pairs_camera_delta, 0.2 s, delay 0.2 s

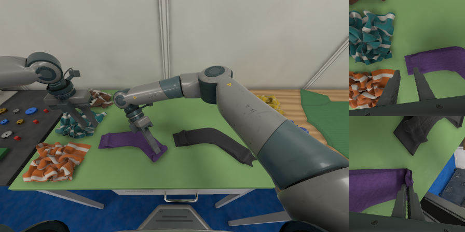R -79 152 576, 44 86 26, 53 -1 -85, 5. L -368 35 561, 0 66 75, 99 -8 7, 34. Base. Head 0 48. Camera 1370, 0 -67 -75

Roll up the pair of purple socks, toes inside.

R: position x=-7 y=+0 z=+10 rotation rx=-5.9 ry=+3.7 rz=-3.9 grip=-2 | base forward=+0 left=+0 turn_left=+0.0
